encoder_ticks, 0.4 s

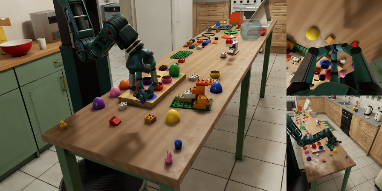R joints -34 20 103 23 -88 149, 426 284 121, 1 0 -100, -31 -95 0, 10, tips 0 -10 152, 13 8 153, -13 8 152. Torso joints 766. Base. Camera 1240 278 487, -91 1 -41, 4 100 -8
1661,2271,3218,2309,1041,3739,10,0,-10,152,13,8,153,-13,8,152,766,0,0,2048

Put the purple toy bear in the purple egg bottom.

1533,2198,3333,2318,995,3754,0,0,-7,151,9,5,151,-10,6,150,766,0,0,2048
